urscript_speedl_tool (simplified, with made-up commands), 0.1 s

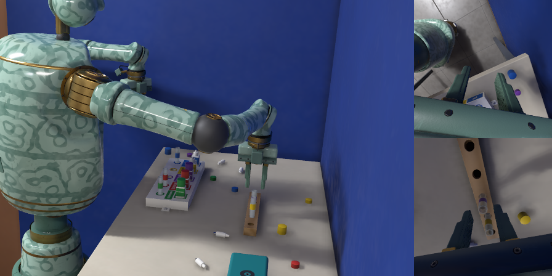R 174 625 1499, 0 100 0, 99 0 -15, 34. L -236 555 1979, 0 100 1, 74 0 67, 40. Base. Camera 731, 2 31 95, 100 -5 0

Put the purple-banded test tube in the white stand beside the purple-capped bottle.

right: speedl(in_tool([0.006, 0.002, 0.080, 0.00, 0.00, 0.00]), a=5)
right: rq_move(176)
left: speedl(in_tool([0.000, 0.000, 0.000, 0.00, 0.00, 0.00]), a=5)
left: rq_move(162)
set_base([0.000, 0.000, 0.00])
